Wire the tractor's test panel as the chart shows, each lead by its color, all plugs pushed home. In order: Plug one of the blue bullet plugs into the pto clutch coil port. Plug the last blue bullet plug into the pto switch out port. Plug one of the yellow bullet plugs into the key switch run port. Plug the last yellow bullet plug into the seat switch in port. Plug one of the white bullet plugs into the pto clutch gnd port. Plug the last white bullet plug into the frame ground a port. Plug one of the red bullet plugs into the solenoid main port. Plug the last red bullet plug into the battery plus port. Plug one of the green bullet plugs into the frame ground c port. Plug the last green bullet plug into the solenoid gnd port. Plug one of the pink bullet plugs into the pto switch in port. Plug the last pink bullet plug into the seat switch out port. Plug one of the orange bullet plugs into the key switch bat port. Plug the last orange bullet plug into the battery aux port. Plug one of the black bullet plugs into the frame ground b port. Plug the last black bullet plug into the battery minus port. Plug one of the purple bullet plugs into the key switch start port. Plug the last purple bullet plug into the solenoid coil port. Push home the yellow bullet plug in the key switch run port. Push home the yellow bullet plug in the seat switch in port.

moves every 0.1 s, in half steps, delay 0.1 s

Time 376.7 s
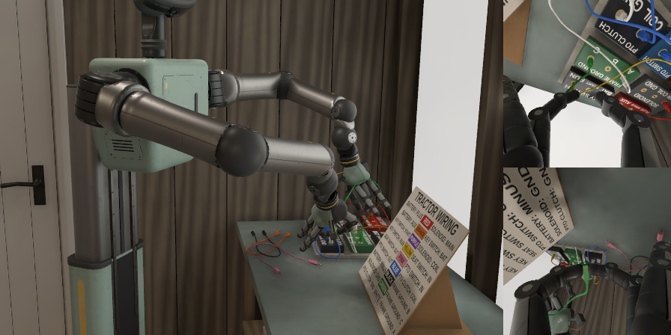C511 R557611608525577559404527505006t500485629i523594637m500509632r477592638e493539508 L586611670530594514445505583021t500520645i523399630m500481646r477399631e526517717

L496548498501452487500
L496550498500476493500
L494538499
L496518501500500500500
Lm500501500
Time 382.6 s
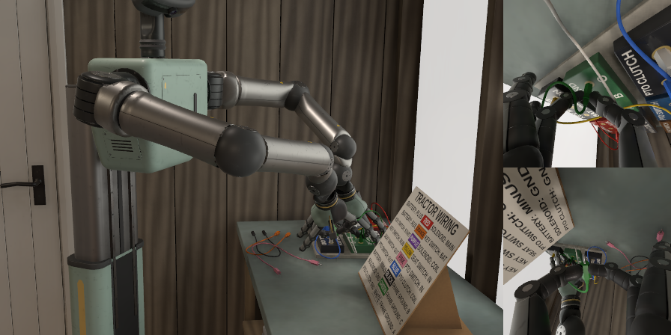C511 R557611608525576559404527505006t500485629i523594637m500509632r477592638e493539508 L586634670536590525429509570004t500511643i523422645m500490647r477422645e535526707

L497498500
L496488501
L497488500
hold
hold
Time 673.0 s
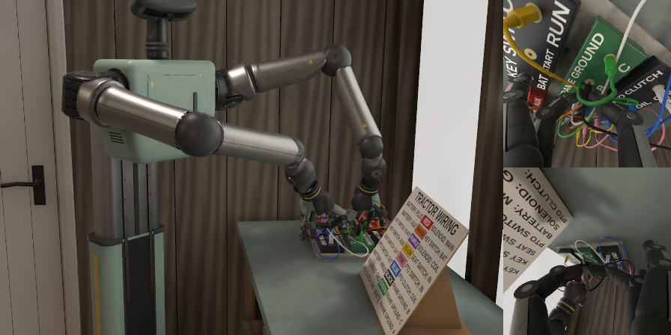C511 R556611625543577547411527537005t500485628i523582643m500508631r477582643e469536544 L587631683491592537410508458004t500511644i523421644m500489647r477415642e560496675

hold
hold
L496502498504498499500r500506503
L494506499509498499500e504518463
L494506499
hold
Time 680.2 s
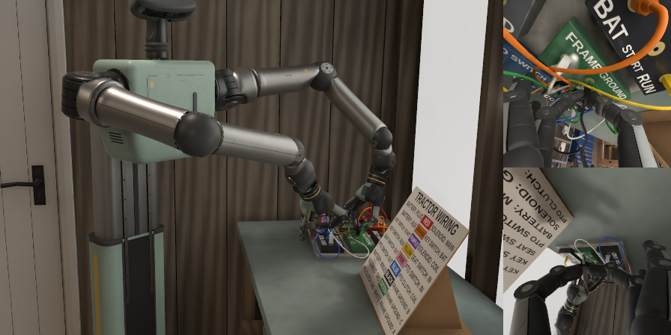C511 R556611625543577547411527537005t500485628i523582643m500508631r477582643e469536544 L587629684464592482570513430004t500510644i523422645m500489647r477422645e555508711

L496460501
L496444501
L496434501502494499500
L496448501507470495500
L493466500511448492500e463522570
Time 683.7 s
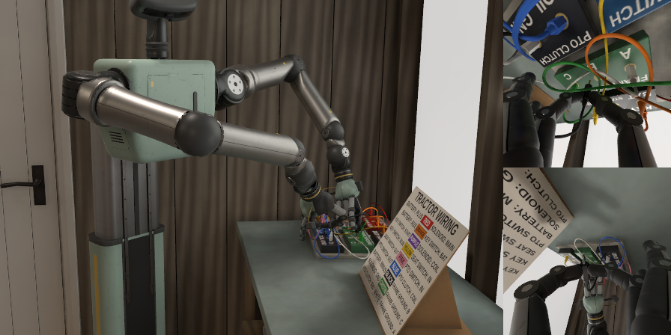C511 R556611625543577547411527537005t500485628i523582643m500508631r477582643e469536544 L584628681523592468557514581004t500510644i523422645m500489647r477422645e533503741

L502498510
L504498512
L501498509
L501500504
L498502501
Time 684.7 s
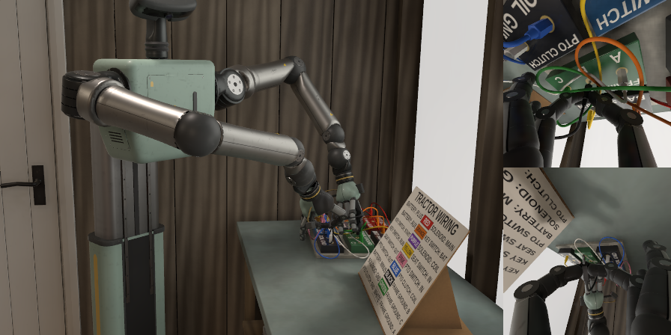C511 R556611625543577547411527537005t500485628i523582643m500508631r477582643e469536544 L586630684524592468557514581004t500510644i523422645m500489647r477422645e533504740

hold
L497506502
L498512504
L498518504
L498518501
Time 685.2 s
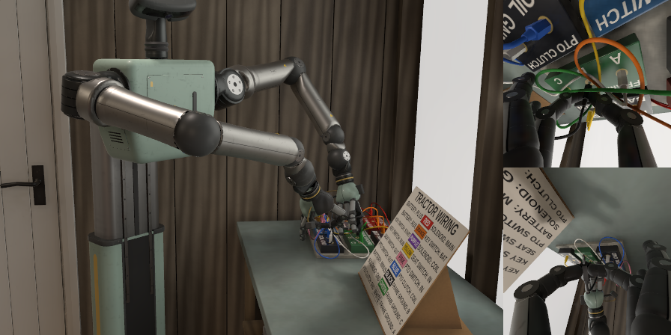C511 R556611625543577547411527537005t500485628i523582643m500508631r477582643e469536544 L586632684524592468557514581004t500510644i523422645m500488647r477422645e534506740

L497520502
L497524502
hold
hold
L496504501
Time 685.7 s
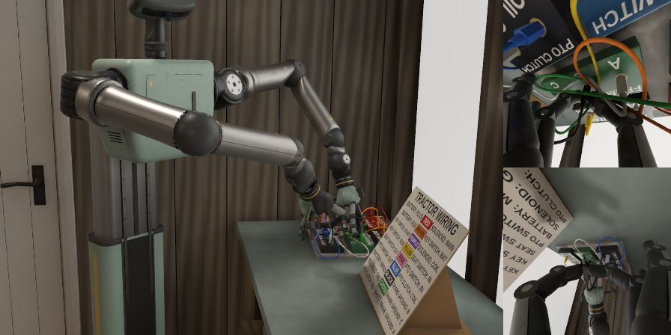C511 R556611625543577547411527537005t500485628i523582643m500508631r477582643e469536544 L586633684524592468557514581004t500508643i523422645m500487647r477422645e534507740

L494496499
hold
hold
hold
hold
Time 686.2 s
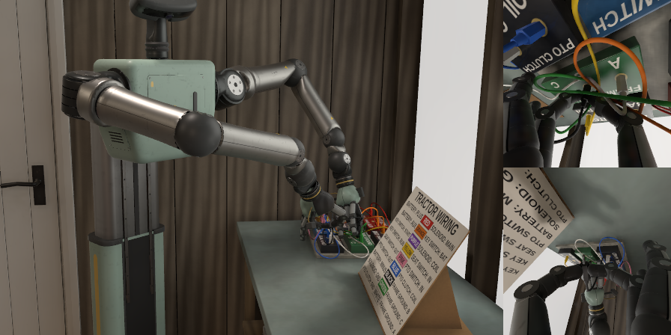C511 R556611625543577547411527537005t500485628i523582643m500508631r477582643e469536544 L586633684523592468557514581004t500509643i523422645m500488647r477422645e534507740

Lt500475486
L497498500t500483491i500494497m500533480r500494497
Lt500498498i500486492m500512493r500486492
Lt500510501i500477485m500496499r500482490
Lt500511501m500494499r500484489
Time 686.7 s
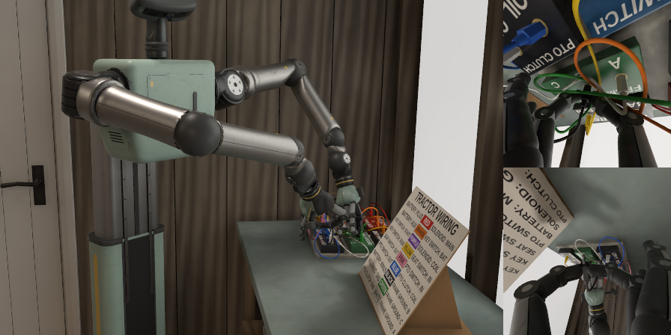C511 R556611625543577547411527537005t500485628i523582643m500508631r477582643e469536544 L586633684523592468557514581007t500512643i523409638m500487647r477410639e534507740

Lt500511502m500493500r500487490
Lt500509501i500496496
Lt500507501m500498500
Lt500505501
L497496500t500502500m500501499
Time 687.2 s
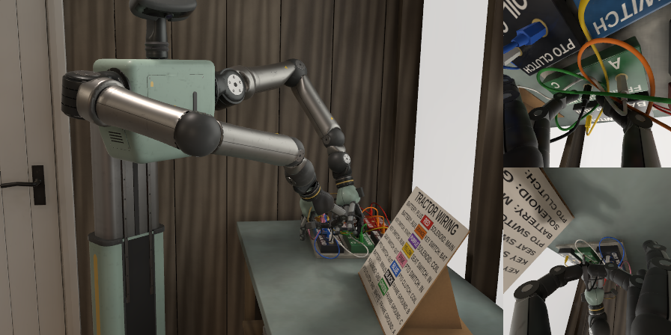C511 R556611625543577547411527537005t500485628i523582643m500508631r477582643e469536544 L586633684523592468557514581025t500523645i523401632m500481646r477398630e534507740

L497488500t500495499i500497498m500507498r500501501
L498464504t500489497i500501500m500514495r500506505
L499444506t500484495i500503503m500520492
L503446508503500498500t500488496i500506505m500514494r500506505
L505456511504500495500t500505502i500495496m500489504r500494495
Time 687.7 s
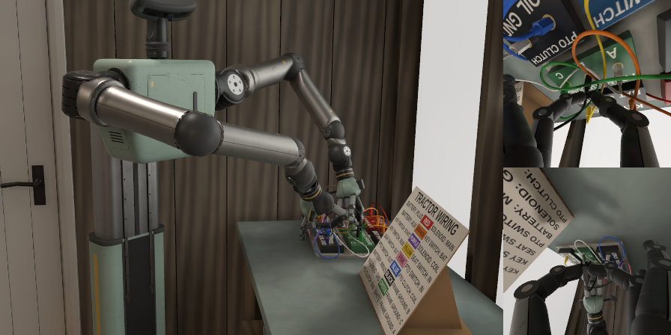C511 R556611625543577547411527537005t500485628i523582643m500508631r477582643e469536544 L587623685525592470557512581000t500510641i523404635m500495641r477404635e531500741

L508456514509500492500m500482507r500492493
L509450516513500491500i500495495m500485505r500494495
L510444518515500490500i500497497m500495501
L510444518515500490500r500499499
L510444518515500490500i500497498m500501500
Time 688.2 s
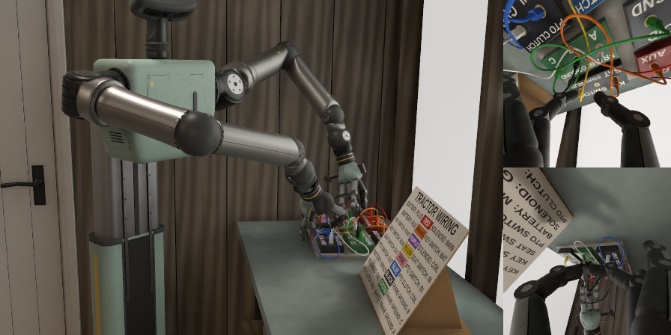C511 R556611625543577547411527537005t500485628i523582643m500508631r477582643e469536544 L590610690533592481557497582021t500519645i523400632m500480647r477397629e527490741

L508446519513500491500m500501500
L505458514510500493500i500497497
L504472509
L502484503502500499500i500499499
hold
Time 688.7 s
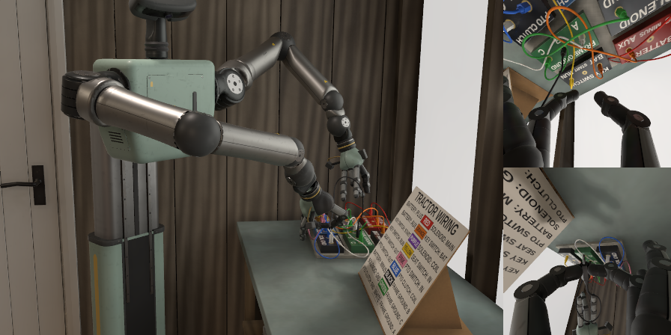C511 R556611625543577547411527537005t500485628i523582643m500508631r477582643e469536544 L592602693537592486557489581021t500519645i523397629m500481647r477399631e523484740

L496498501
hold
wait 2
L497500500
hold
hold
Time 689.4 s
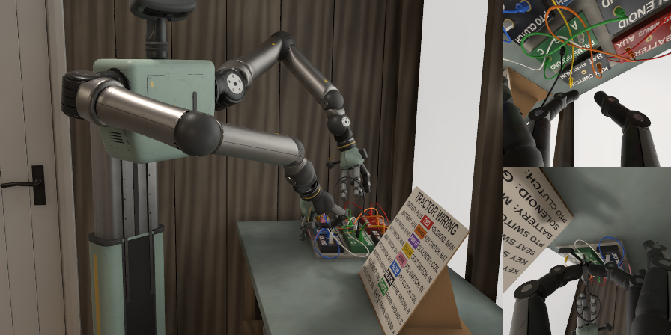C511 R556611625543577547411527537005t500485628i523582643m500508631r477582643e469536544 L592602693537592486557489581021t500519645i523397629m500481647r477399631e524484740

L496498501
hold
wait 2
L506494513503500498500
L517492527507500495500
L523488540510500493500
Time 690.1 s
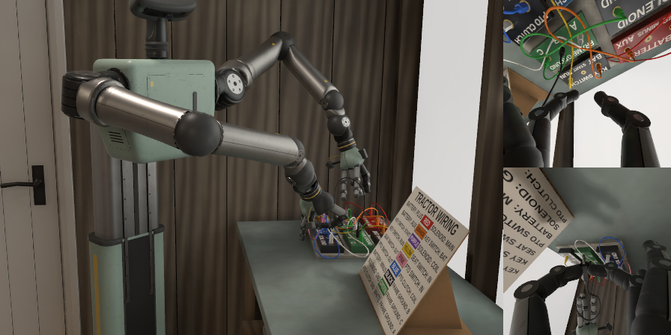C511 R556611625543577547411527537005t500485628i523582643m500508631r477582643e469536544 L593601695538592488557487581021t500519645i523397629m500481647r477399631e523483740

L529484548513500491500
L530474547513498491500
L527466542513498491500
L516466530510500493500
L507474517507500495500
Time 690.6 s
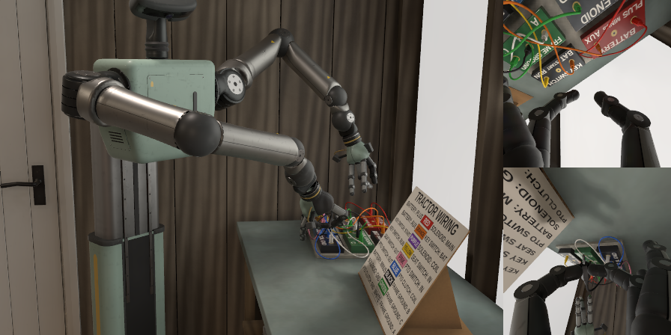C511 R556611625543577547411527537005t500485628i523582643m500508631r477582643e469536544 L602595708545589499555473579021t500519645i523397629m500481647r477399631e522479739

L503482508
hold
hold
hold
hold
L495498496500502500500
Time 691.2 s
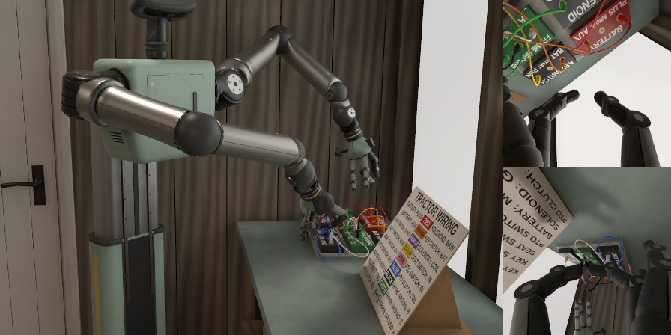C511 R556611625543577547411527537005t500485628i523582643m500508631r477582643e469536544 L603593709546589500555472579021t500519645i523397629m500481647r477399631e521478739

L487498482502514503500
L479500463505526507500
L472500449507542510500
L468502440509556513500
L468502440508562511500
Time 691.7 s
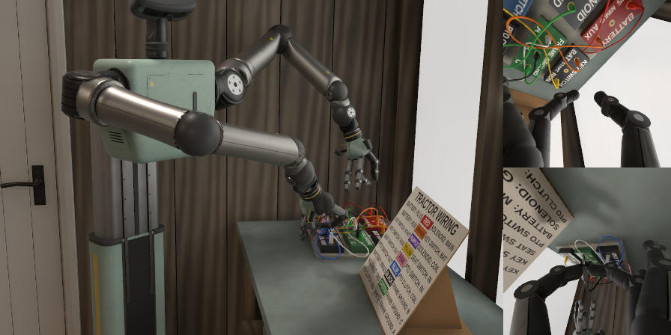C511 R556611625543577547411527537005t500485628i523582643m500508631r477582643e469536544 L597594698538592492578473557021t500519645i523397629m500481647r477399631e523478738

L472500442507566510500
L472500446504568509500
L475500449503568508500
L476500451499568506500
L475500454497570502500
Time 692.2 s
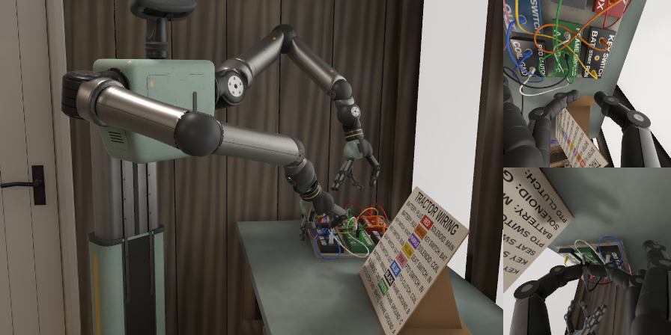C511 R556611625543577547411527537005t500485628i523582643m500508631r477582643e469536544 L590595683520595477598479498021t500519645i523397629m500481647r477399631e526478735

L475502454493570500500
L475502454492570499500
L476502456489570498500
L477500453487570495500
L475500454484570494500
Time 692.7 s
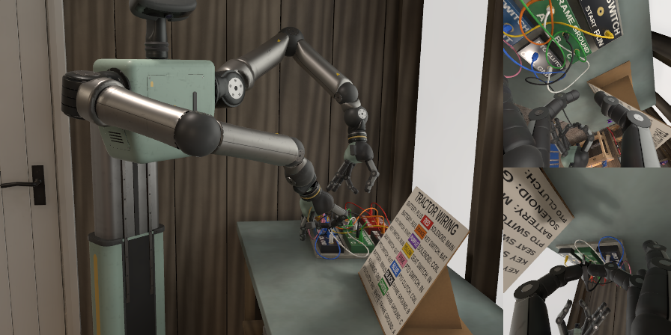C511 R556611625543577547411527537005t500485628i523582643m500508631r477582643e469536544 L584596670500592461576475440021t500519645i523397629m500481647r477399631e531481732

L475502454483568493500
L476502456479566490500
L475502454475566488500
L475502454474564487500
L474502452473562485500
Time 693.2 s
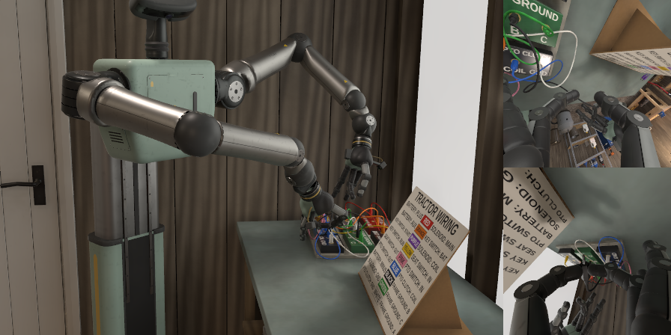C511 R556611625543577547411527537005t500485628i523582643m500508631r477582643e469536544 L578597657480584449525454415021t500519645i523397629m500481647r477399631e538486728

L475502449470560485500
L472502446467558484500
L469504446464554484500
L462508446463552482500
L453516450465546481500
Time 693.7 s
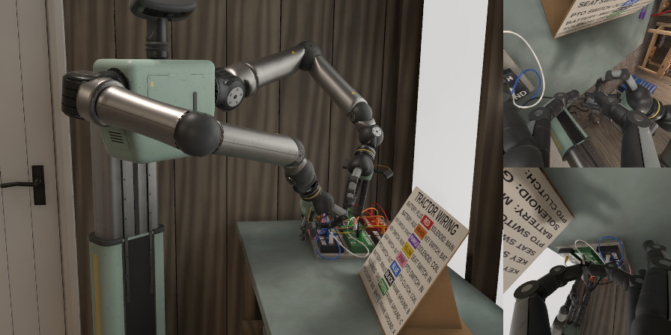C511 R556611625543577547411527537005t500485628i523582643m500508631r477582643e469536544 L570598642461570440473430434021t500519645i523397629m500481647r477399631e546494722

L442524455467540484500
L442528472479524490500
L452524490
L471512496499500498500
L488504501
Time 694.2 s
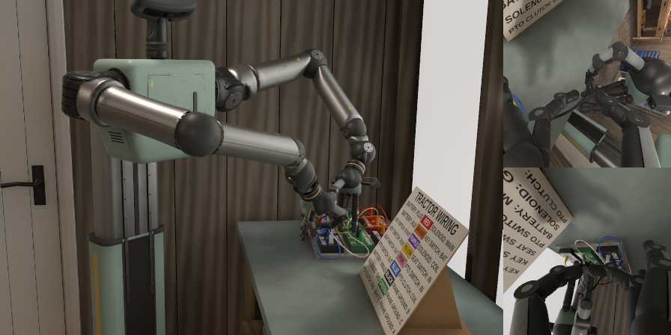C511 R556611625543577547411527537005t500485628i523582643m500508631r477582643e469536544 L558604636455564438456423453021t500519645i523397629m500481647r477399631e549499720

hold
hold
L495502493499502498500
L492508486498504497500
L492514479498506497500
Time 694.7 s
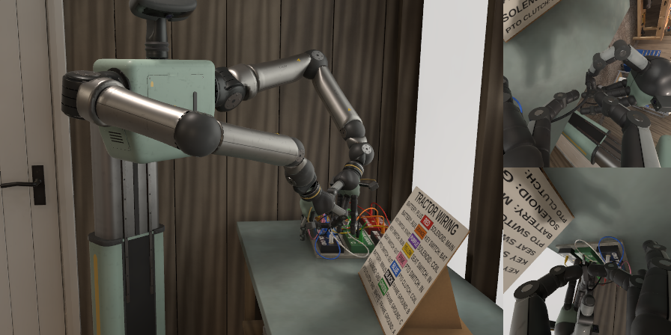C511 R556611625543577547411527537005t500485628i523582643m500508631r477582643e469536544 L557606634455564438455423454021t500519645i523397629m500481647r477399631e550500719

L493516476497506495500
L493512480498504497500
L495506486
L495502493
hold
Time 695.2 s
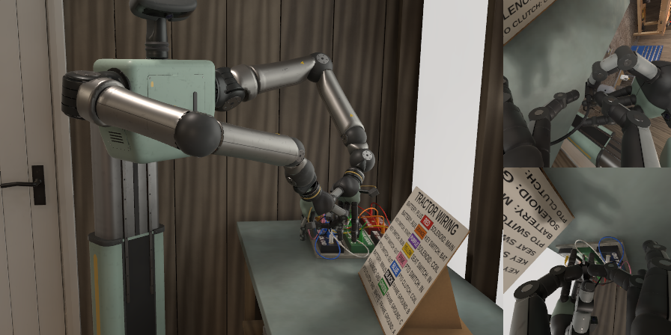C511 R556611625543577547411527537005t500485628i523582643m500508631r477582643e469536544 L557609630454564438452423457021t500519645i523397629m500481647r477399631e553502714

hold
hold
Lt500497500m500504499r500499498
L496498498t500496500m500506499
Lt500496500m500505500
Lt500496500m500504500
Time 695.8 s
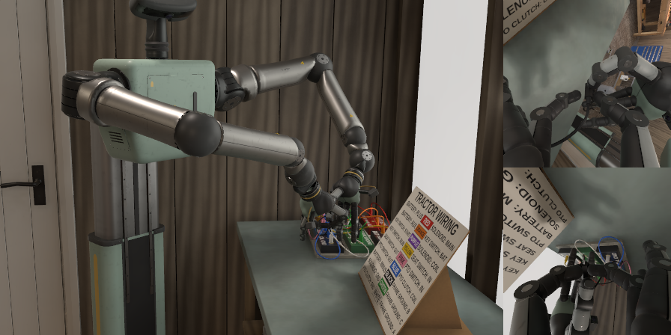C511 R556611625543577547411527537005t500485628i523582643m500508631r477582643e469536544 L557609629454564438452423457013t500517645i523397629m500486646r477401633e553502714

Lt500496500m500504500
Lt500501500m500505500
Lt500501500m500505500
Lt500495498m500507497r500496496
Lt500483493i500505504m500521489r500498499
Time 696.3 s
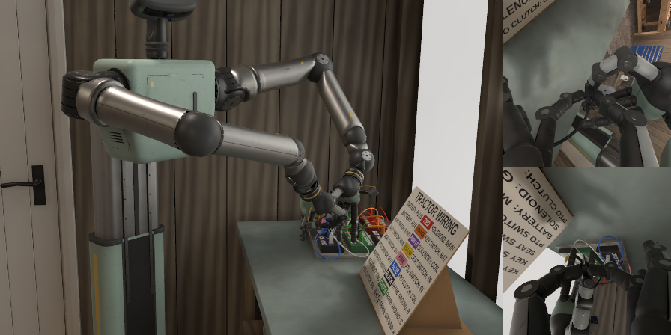C511 R556611625543577547411527537005t500485628i523582643m500508631r477582643e469536544 L557609630454564438452424457008t500515645i523397629m500490646r477402633e553502714

L496496501t500473486i500506505m500533477r500501501
Lt500472484i500506505m500537474r500505503
Lt500473485i500506505r500507505
Rt500502499i500501499m500497499r500501500 Li500506505r500506505
Rt500501500i500501500m500499500 Li500507505r500507504
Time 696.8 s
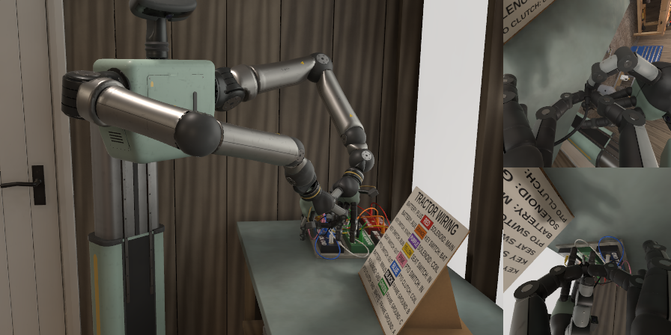C511 R556611625543577547411527537005t500485628i523583643m500508631r477583642e469536544 L556609630454564438452424457004t500513644i523406637m500491646r477408638e553502714

Rt500499500i500500501m500501500r500499500 Li500507504r500507504
Ri500499500r500499500 Li500507504r500506504
Rt500498500m500501500 Li500507504r500507504
Rm500502500 Li500507504
Rt500496500m500504500 Li500507503r500503501
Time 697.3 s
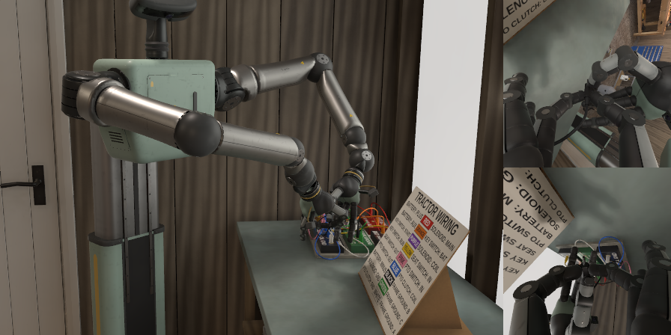C511 R556611625543577547411527537008t500484629i523582643m500510631r477582643e469536544 L556609630454564438452424457004t500513644i523416642m500491646r477418643e553502715

Rt500494500i500507496m500509500r500507497 Li500505502r500502501
Ri500514492r500513492 Li500504502r500502501
Rt500497500i500515491m500506500r500515491
Rt500500501i500511493r500512492
Ri500508494r500508494
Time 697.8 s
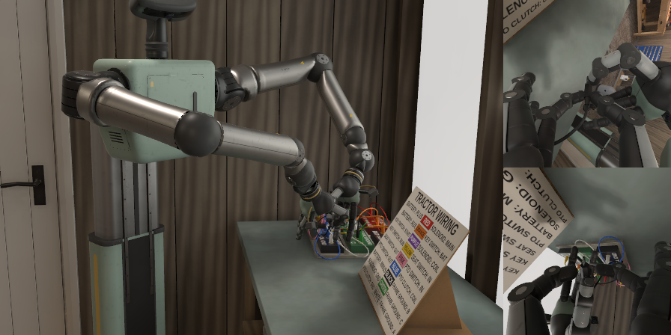C511 R556611625543577547411527537022t500478629i523597634m500518631r477598633e469536544 L556609630454564438452423457004t500513644i523422645m500491646r477420645e553502715

R495496496t500501500i500505496r500504496
R483490475i500503497
R470482450i500502498r500503497
R456466426497502500500
R443452415494502502500i500503497r500504496 L497496502
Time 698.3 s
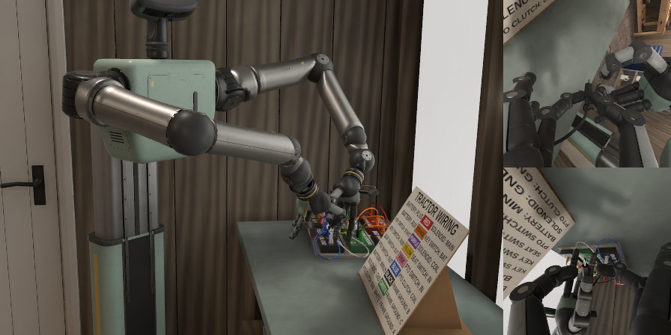C511 R549606613544578545412528538022t500479629i523600631m500519631r477599632e463533534 L556609630454564438452423457004t500513644i523422645m500491646r477420645e553502715

R436442418488504504500r500504496 L508492521505492504500
R434436426483506504500 L521488544513484508500
R432442430482506505500 L530482564519472513500
R430452427480508507500r500504496 L535480575525464519500
R425464423476510507500e458438468 L535480575529458521500e473474528
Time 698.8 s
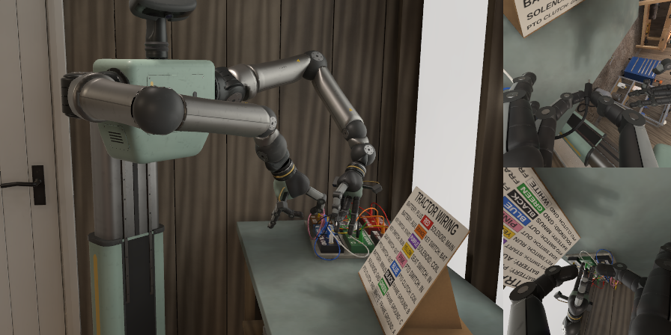C511 R533593594543584532413530539022t500479629i523600631m500519631r477599632e450518520 L563606642459568439470427439004t500513644i523422645m500491646r477421645e547499723

R422476420476510507500e456440472 L533480572530454523500
R423488417476510507500 L531480569530452523500
R423494417474510508500r500504496 L530482564528452522500
R421498418474510508500 L530484564526450521500
R421498418476510507500 L530486564526446521500
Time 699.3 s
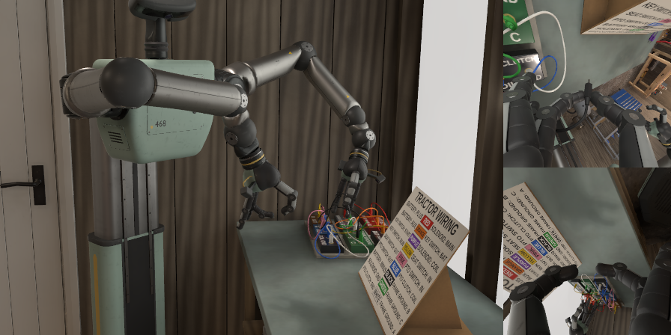C511 R512590571540591507415534540022t500479629i523600631m500519631r477598633e437506513 L573602661472577443517445418004t500513644i523422645m500491646r477421645e539491729

R421500418476508507500r500504496 L529488563525444522500
R419500415476508507500e449474482 L528492561522444521500
R419500415480508507500e437478480 L527494559521444520500
R421498418483508507500r500504496 L528496558521442520500
R439498437488506504500 L527498557518440519500
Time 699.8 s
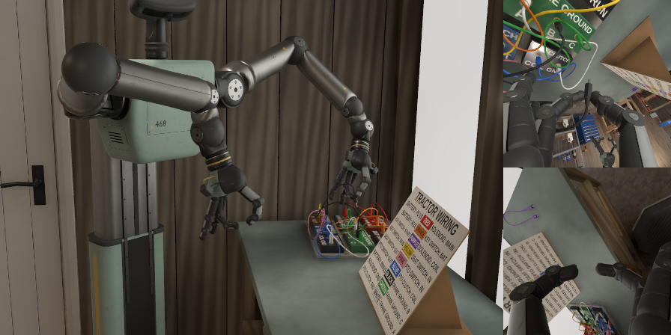C511 R491590549534593487416537539022t500479629i523600631m500519631r477598633e420501507 L582601678485584448568471432004t500513644i523422645m500491646r477421645e534487734

R459500458492504503500 L528500558517440517500
R478500479 L527500559514440517500
Rr500504496 L527500559511438516500
L530500560510438515500
L530500560509438513500
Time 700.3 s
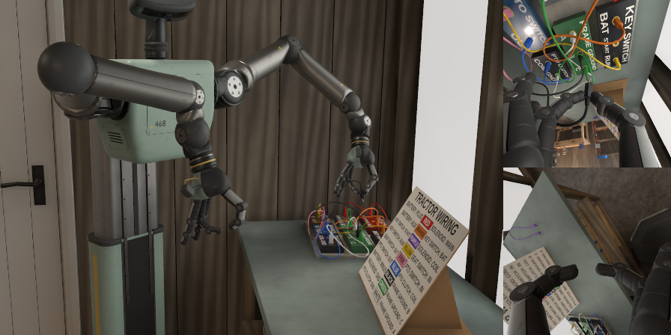C511 R486590543533593483416537539022t500479629i523600631m500519631r477598633e414501505 L591601694499589455597490479004t500513644i523422645m500491646r477421645e529487738

L528500561509438513500
Rr500504496 L528498561506438513500
L529498563504438509500
L530500564501440509500
L532502568501440509500
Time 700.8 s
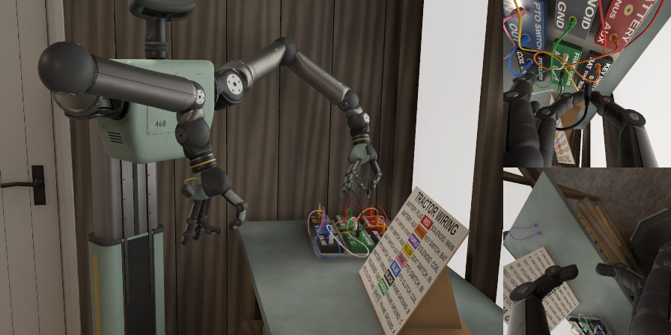C511 R486590543533593483416537540022t500479629i523600631m500519631r477597634e414501505 L600602711513592463593501537004t500513644i523422645m500491646r477421645e526489741

Rr500504496 L535504571500440507500
L535514571499444506500
L532532568496448505500
L523564547497456502500
Rr500504497 L513588525498468501500
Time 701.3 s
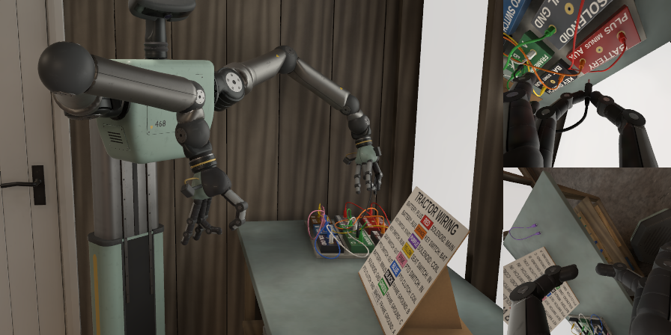C511 R486590543533593483416537540022t500479629i523600631m500519631r477597634e414501505 L610613729525593472561508579004t500513644i523422645m500491646r477421645e527498744

L502582510500484500500
L497558502
Rr500504496 L497528500
hold
Rr500504497 L496496501
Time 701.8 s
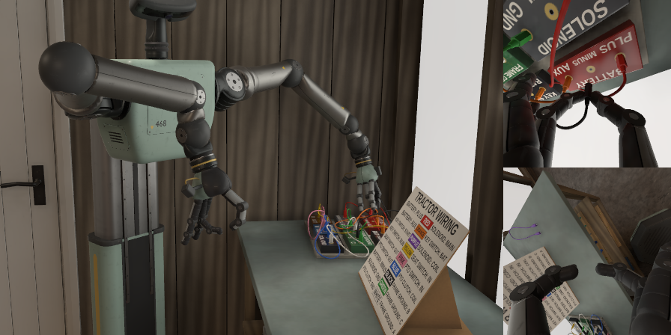C511 R486590543533593483416537540022t500479629i523600631m500519631r477599632e414501505 L611624730526593473558508581004t500513644i523422645m500491646r477421645e531507743

Rr500502498 L496498501500498500500
Rr500504497 L497498500
hold
Rr500501499
hold
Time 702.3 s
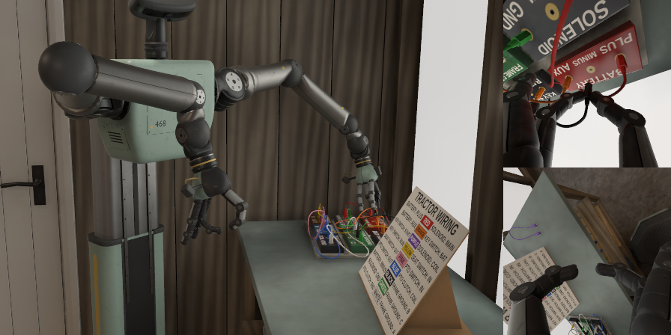C511 R486590543533593483416537540022t500479629i523600631m500519631r477602630e414501505 L611624730526593473557508582004t500513644i523422645m500491646r477421645e531507743

Rr500501499
R494498499
hold
hold
hold
L496502501
